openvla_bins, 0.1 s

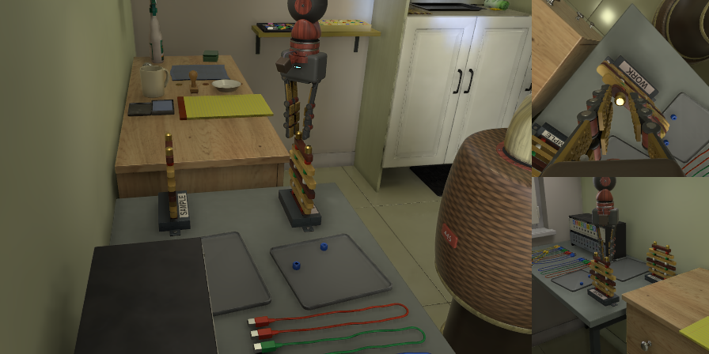R 78 -112 1090, -3 89 46, 84 27 -47, 22. Base. Camera 1384, 3 -89 -46

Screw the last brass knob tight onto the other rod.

128 128 128 129 90 108 43 128 128 128
